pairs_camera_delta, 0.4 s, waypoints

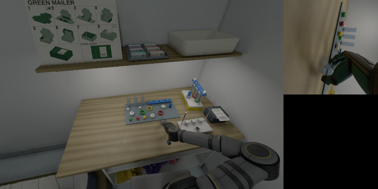R 189 217 810, 50 20 84, -71 -45 54, 35, tips 13 16 104, 18 63 105, 3 63 105. Base. Camera 709, 0 -77 -64

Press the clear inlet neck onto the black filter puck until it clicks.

position x=+0 y=-48 z=-21 rotation rx=+0.0 ry=+0.3 rz=-0.3 grip=-15 thumb thumb_x=+1 thumb_y=+15 thumb_z=-3 index index_x=+0 index_y=-12 index_z=-2 middle middle_x=+1 middle_y=-7 middle_z=-1 | base forward=+0 left=+1 turn_left=+0.0
